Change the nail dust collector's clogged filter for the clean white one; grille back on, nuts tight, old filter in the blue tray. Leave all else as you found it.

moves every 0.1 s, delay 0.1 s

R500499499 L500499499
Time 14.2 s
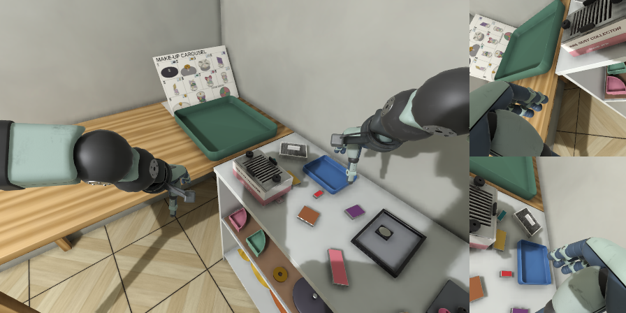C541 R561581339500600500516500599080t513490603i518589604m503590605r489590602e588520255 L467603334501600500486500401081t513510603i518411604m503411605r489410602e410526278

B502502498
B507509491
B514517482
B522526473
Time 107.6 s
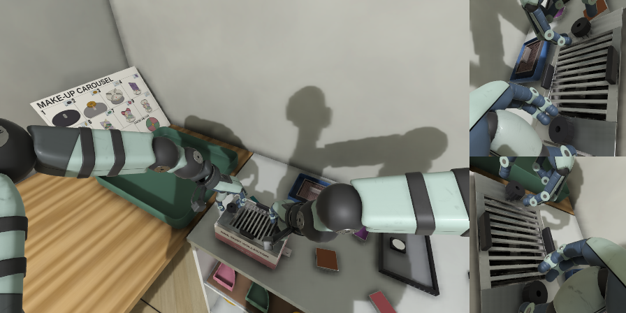C541 R528623325500600501483499598036t512515605i520564605m505563605r492534555e583537277 L496624344500600500406500466036t513485605i520436605m505437605r491466555e424542299

R506502497499458500500i500500501m501500500e535505480 L502501496501482500500t500497500i500501500m500501500
R506500499500448501500t501506499i500497500m500497499r500500499 L502500496501485500500t500491498i499504499m500504499r500500499
R504499499501446501500t500501500i500499500m500499500r500500501 Lt500498500i500502500m500502500r500500501
R501499500501447501500t500502500i500498500r500500501 L500500500t500494499i500503500m500503500r501500500
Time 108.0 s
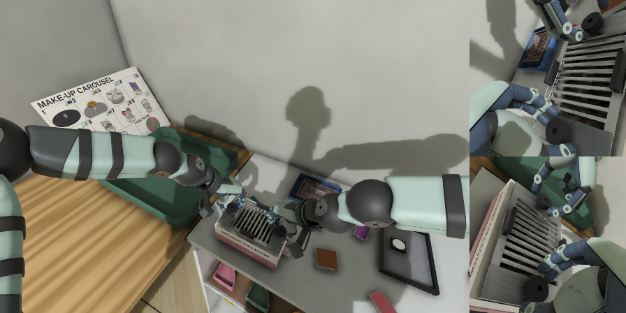C541 R530624325501600499440501580034t513516604i520563606m506562605r492534555e594539272 L497625343500600500413500450031t513482604i520438605m505438605r491466555e424541299

R499499501501447501500t500509498i500495499m500496499r500500499 Lt500503501i500499501m500500501r500500501
R499500500500447500500t500502500i500499500m500499500r500500499 Li500500501
R499499499500447500500t500499500 Li500499500
R500499498500447500500t500495501r500500501
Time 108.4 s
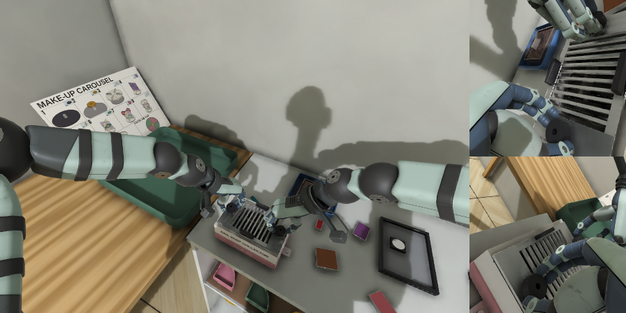C541 R530624325500600500401500517024t513522604i520559605m505559604r492534555e593543275 L497625343500600500414500449029t513481604i520439606m505440605r492466555e424541299

R500499498500447500500
R499500498500447500500t500499500
R499500498500450500500t500502500i500499500m500499500 Lt500498500i500501500m500502500
R499500498500469500500t500505500i500495500m500496500 Lt500494500i500505500m500505500
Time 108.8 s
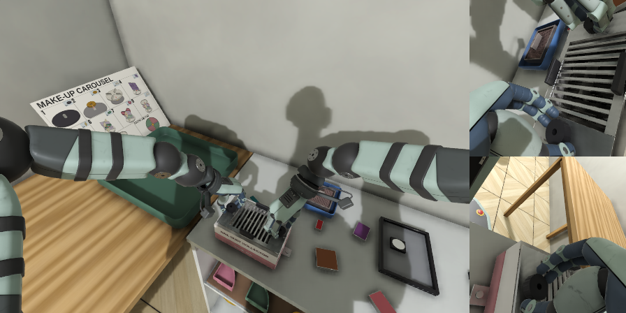C541 R530624325500600500412500452030t513518604i520561605m505560605r492534556e576542284 L497625343500600500414500449030t513482605i520439605m505440605r491466556e423541299

R500500498500488500500 L500500498m500505500
R502500498t500504500i500495500m500496500 Lt500495500i500505500m500506500
R502500499500504500500t500499500i500495500m500496500 L501500498500503500500t500499500i500501500m500502499
R501500499500521500500t501506498i500497499m500497499r500500499 L501500498500517500500t501492498i500503499m500505498r500500499
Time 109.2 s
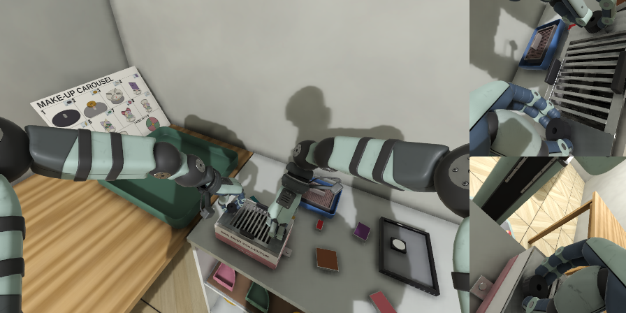C541 R530624325500600500436500423023t513521605i520557605m505557605r492534556e567542287 L497625343500600500414500449022t513478605i520443605m505443606r491466556e424541299

R501500499500538500500t501514496i499494498m500494498r500500497 L500500499500532500500t502484495i499506498m500508496r500500497
R502499499500548500500t502521493i498492497m499492496e552506483 L501500499500541500500t502480492i499509497m500511495
R501499499500550500500t502519494i498491497 L501500499500543500500t500484495i499508498m500509497
R501498499500550500500i498490497m500491496r500500498 L501499499500543500500t497488496i499505499m500507498r500500498
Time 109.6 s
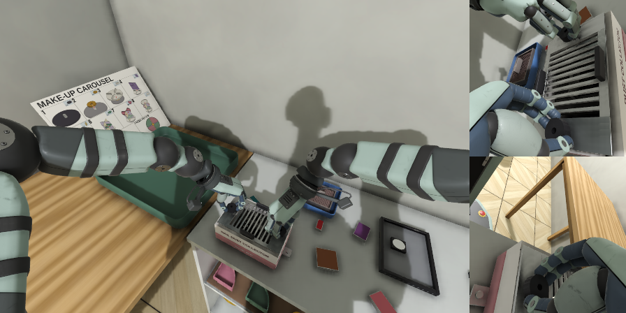C541 R530625325500600500409500459020t512524604i520556605m505556605r492534553e581543282 L497625343500600500401500485019t516475604i520444605m505444605r491466553e425543301

R500498499500549500500m500491497r500500498 L501499499499542500500t495486496i499506499r500500498
R500498499500549500500r500500498 L501499499499541500500t494484494i499507498m501508497r500500498
R500498499501550500500r500500498 L501499499500540500500t494482494i499508498r500500498
R500499499501550500500 L502499499500540499500t493482494r500500498
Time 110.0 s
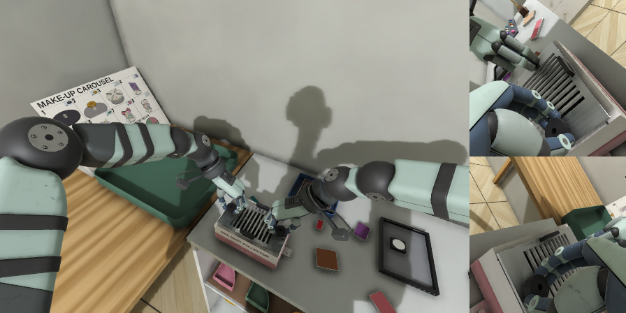C541 R530625324500600499404501528019t512524604i520556605m505556605r492534551e595544274 L497625344500600500410500543018t518475604i520445605m504445605r491466551e437546305

R500499499500549500500t503518494r500500498 L501499498500539499500t491482494r500499498
R500499499500549500500e480486506 L502499499500539500500t490482493r500499498
R500499499500549500500 L502500500500536500500
R500499499500546500500t505518494m500490496r500501498 L502500499500524500500
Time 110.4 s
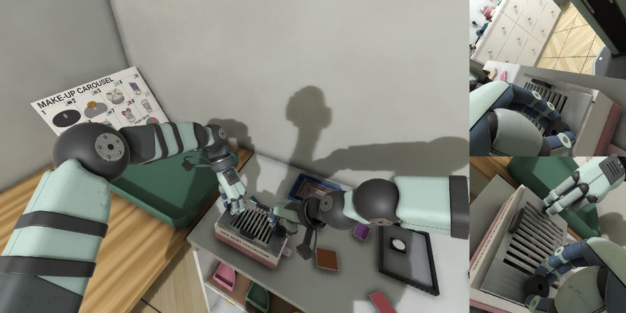C541 R530625324500600500445500583019t511524604i520555605m505556605r492534549e593539272 L497625344500600500447500585017t519475604i519446605m505445605r491465549e452550308

R500499499500542500500 L503499499t488483494i500506498m500509497r500499499
R501500499500540500500 L504499499501502500500
R501500499500540500500t508518495r500501499 Lt487485494r500499499
R502500499500541500500
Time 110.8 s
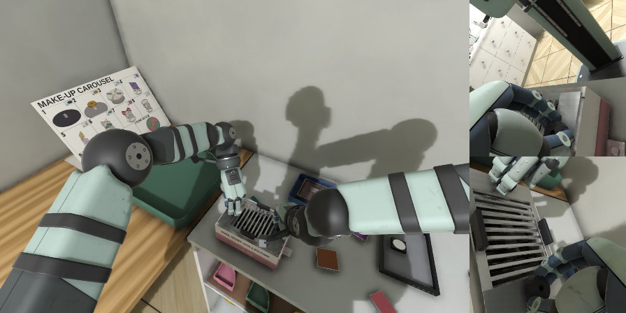C541 R530625324500600500502500600019t508525603i520555605m505557605r492535547e574531277 L497625343500600499466501594015t520473604i520447604m505444605r491464547e458552308

R502500498500538500500t511518494m499488495r500501500 Li499503499m500510496
R503500498500525500500
hold
R506500496499503500500t502514495m499484494
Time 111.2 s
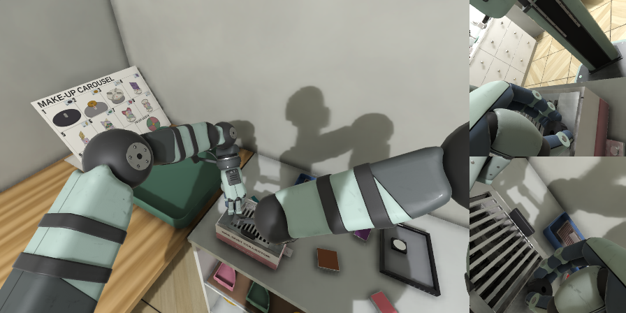C541 R529624325500600501548499588015t515527603i520552604m505559605r492536547e557530280 L497625343500600499466501594014t519472603i520447604m505444605r491464547e459552308

hold
hold
R506499496t500510497i499495499m500488496 L505498499t493490496i500503499m500508497
Rt500504499i500498500m500496499 Lt497496499i500501500m500503499
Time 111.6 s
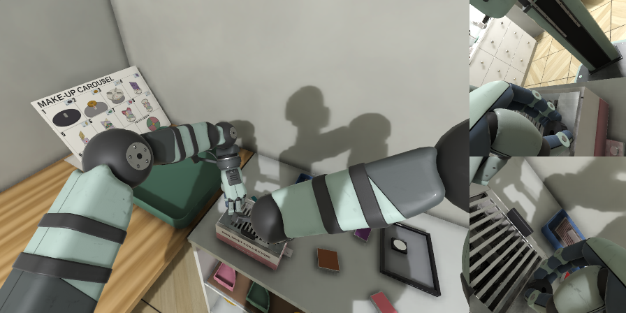C541 R529624325500600501550499587015t516528603i520552604m505558605r492536547e556530280 L497625343500600499466501594015t519473603i520447604m505444605r491464547e459552307

R506499496t500499500i500501500m499500500 Lt500501500i500499500m500499500
Rm499501500 L505498499
R505499497i499500499 L504498499t498501500i500499500m500499500
R503498498t499500499i499499499m500501499 L503497499m500499500
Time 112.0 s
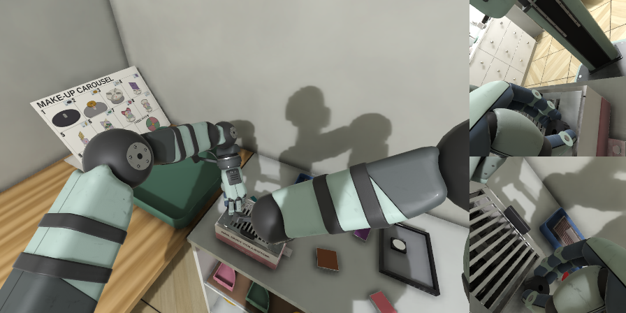C541 R530624325500600501550499586020t517525604i521556605m505560606r492536547e555530280 L497625343500600500467500594019t522475604i520445605m505443605r491464547e458552308

R502491498t498498500i499500499m500503500e507498498 L502490499t496502500i500498500m500497500
R502482497t497493500i499506500m500507500r500499502 L502481499t493507500i499492500m500493500r500501502
R504472494500496501500t497490501i499508500r500499504 L499473498500495500500t491510500i499489500r500501504
R507468489500490501500t497495501i500504501m501500500r500499504 L493471498500490500500t494504500i500497500m500501500r500501504
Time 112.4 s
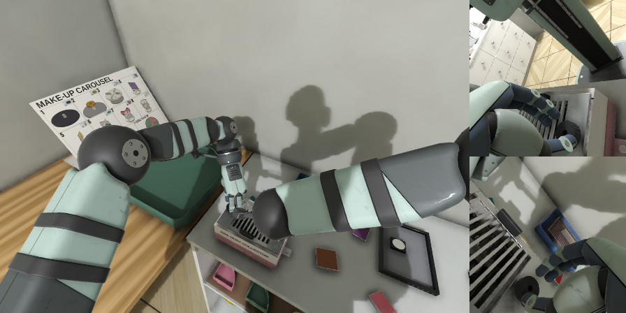C541 R530619324500600500550500586028t515521604i520559605m505564605r492535548e556528278 L497620343500600500466500594028t517480604i520440605m505438605r491464548e457550307

R514468478499480500500t498495501i500504501m500501500r500499505 L485473499500481500500t497503501i500498501m500499500r500501505
R520471469499472500500t499494500i500505500m500504500r500499504 L478478500501473500500t499504501i500497501m500496500r500501504
R523475466500470501500t499492500i500508500m500507500r500499504 L471480500500464501500t500508500i500492500m500491500r500501504
R522478467500471501500m500505500r500500502e569507459 L467479500500458501500t500507500
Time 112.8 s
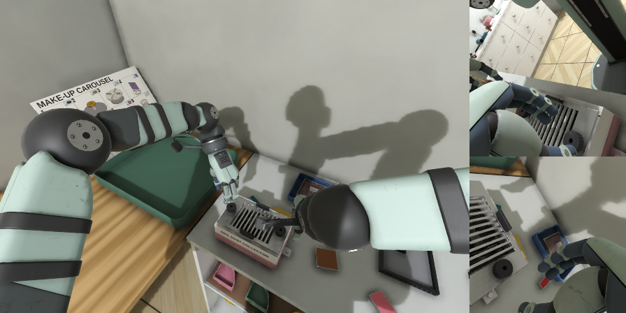C541 R536607315500600500522500598040t513513605i520565605m505567605r492534554e573520266 L490610344500600500439500579038t513486605i520435606m505435605r491466554e447542304

R516483474500478500500m500502500e553512468 L469480499500460500500e446485479
R510489483500485500500 L473483499500466500500e454491479
R504495492499492500500 L479488500500475500500
R501498498 L486492501500483500500
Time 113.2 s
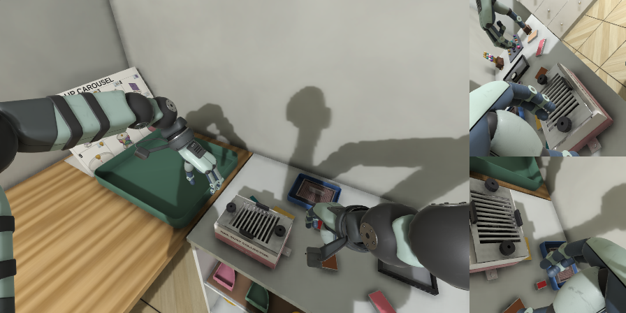C540 R542601306499600500493500600049t512509604i520570605m505571605r492534555e595524252 L478603344500600500407500537049t513491605i520429605m505429605r491466555e425535296

L493496500500491500500
hold
hold
L501499499
